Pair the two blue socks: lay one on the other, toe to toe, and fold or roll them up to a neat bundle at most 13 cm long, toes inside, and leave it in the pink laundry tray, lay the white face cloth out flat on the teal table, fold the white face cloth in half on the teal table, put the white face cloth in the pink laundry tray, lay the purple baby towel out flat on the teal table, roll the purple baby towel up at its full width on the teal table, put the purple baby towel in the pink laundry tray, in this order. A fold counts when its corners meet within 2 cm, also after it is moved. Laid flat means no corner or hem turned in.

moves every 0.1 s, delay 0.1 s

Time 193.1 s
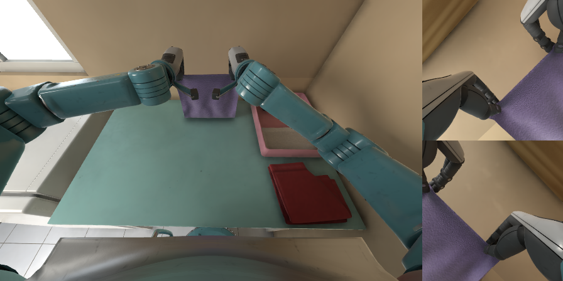C555 R515573361499580560493440580001t514534625i517550625m504552626e581577290 L472573361501580560493560420000t513465624i517449625m504450627e399551295 E500555

R501540468494499500500 L500540468495500499500e495518492
R501540468495499501500 L500540467494500499500
R501540468495500501500 L500540468494500500500
R501540468495500500500 L499540468494500500500
R501540468494500500500e508516479 L499540468494500500500e498520491
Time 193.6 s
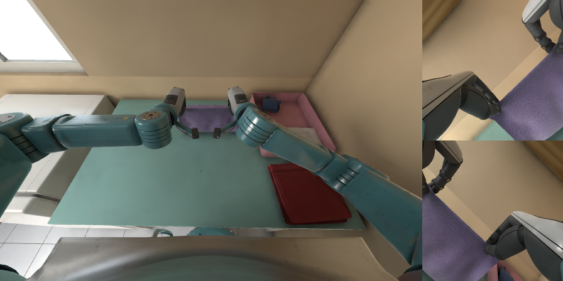C555 R516593345497584554493446584001t514534625i517550625m504551626e586589278 L472593345502585553494553415000t513465624i517450625m504451627e396562290 E500555

R501540468494500500500e508514479 L500540467495500500500e499519491
R501540468495500500500e508514477 L500540467495500500500e500520490
R501540467495500500500e508514475 L500539467494500500500e500521488
R501538467495500500500e507512476 L500537467495500500500e501520488
R502530470 L500530470497500499500e501518489
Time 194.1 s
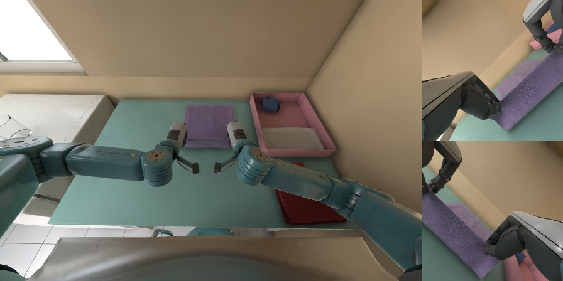C555 R516614327497589545493455589001t514534625i517550625m504551626e590596266 L472614326502589545494545411000t513465624i517450625m504451627e396573284 E500555

R501523474498500500500 L500523474e501515490
R501519475 L500518475e502514491
R501516476 L500515476
R501509485 L500509484
hold
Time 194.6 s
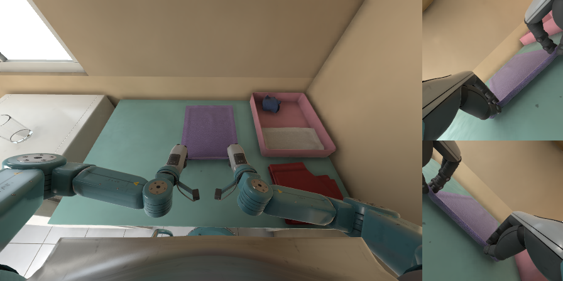C555 R516623314496590544493456590001t514534625i517550625m504551626e591600257 L472623314503590544495544410000t513465624i517450625m504451627e397580279 E500555

L499501501
hold
hold
Rt503514495i503494497m500499497 Lt503487496i503505498m500501497
Rt502498499i503509501m500512500 Lt502503499i503490500m499490498
Rt501486500i502520500m500517500 Lt502515500i502478500m500480499
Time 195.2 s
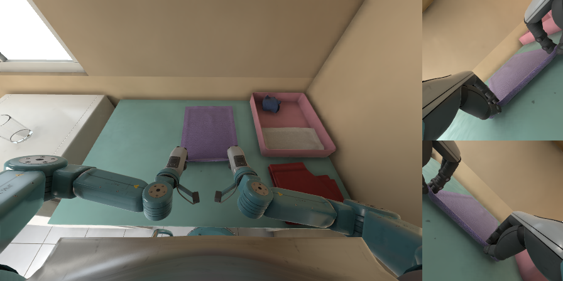C555 R516623314497590544493456590003t515535624i519552626m504555625e592600257 L472623313503590544495544410002t514464624i519447626m504448626e397580279 E500555

R500500501t500483500i502523500m500521500 Lt501518500i502478500m500476500
Ri501518499 Li501483500m500483500
Rt500494500i501509500m500507500 Lt500506500i501493500
Rt500495500i500502500m500502500 Li500498500m500499500
Lt500503501
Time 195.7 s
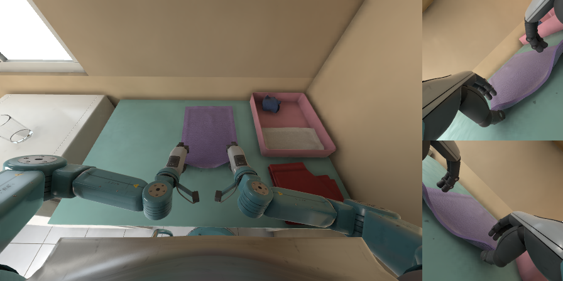C555 R516623314497590544493456590038t515521624i521575625m504575626e592600257 L472623314503590544495544410039t515479624i521425625m504425625e397580279 E500555

Rt500495501
R500501500499500500500 L500501500498500501500i500501500
R499501500492500499500t501495501 L501501499492500501500t500503500
R499502499485500499500 L501501499485500501500t500504500
R499502499482500498500t501494501 L500501499482500501500
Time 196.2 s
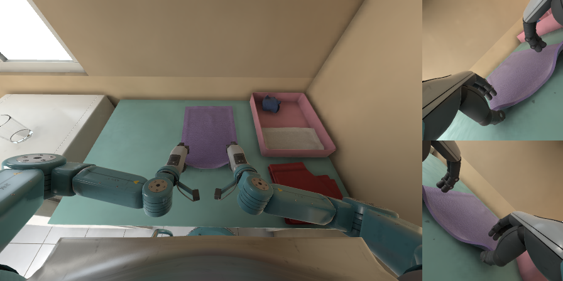C555 R516624314497594533493467594039t515520624i521574625m504575626e590600259 L472623313502594533494533406040t515481624i521426625m504426626e397579280 E500555

R499501497482500498500 L500501497482500501500e499488508
R498501491485500499500t500496500 L502501491485500501500t500499500
R497500485489500499500t500503500i500497500m500497500 L503500485489500500500t500497500i500503500m500504500
R497495482493500499500t500505499i500498500m500498500 L503495482492500500500i500502500m500501500
R498489484495500499500t500511498i500495499m500497499e495501505 L501489484495500501500t500491499i500506499m500503499
